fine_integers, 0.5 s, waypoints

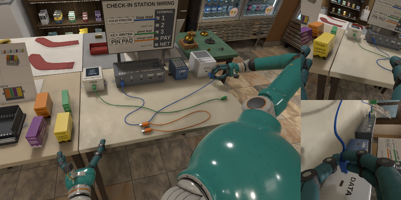R 442 -516 74, 66 68 -32, 19 25 95, 4, tips 0 -24 150, 12 -5 137, -12 -1 140. L 433 330 139, 87 -48 -11, -45 -87 21, 126, tips 0 75 145, 12 -74 147, -12 -74 147. Base. Camera 7 422 721, 53 -52 -67, -68 -73 3
44217,-51558,7376,8019,20808,14742,400,0,-2390,14957,1151,-480,13711,-1151,-79,14038,43341,33038,13855,20223,-2983,17150,12610,0,7514,14544,1152,-7409,14653,-1152,-7409,14653,0,0,0

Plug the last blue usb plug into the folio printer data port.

44112,-52053,7472,8309,20517,14699,0,0,-618,14443,1152,-1623,12948,-1152,-1365,13182,43327,33052,13857,20223,-2986,17156,12610,0,7516,14544,1152,-7410,14652,-1151,-7410,14652,-7,-3,0
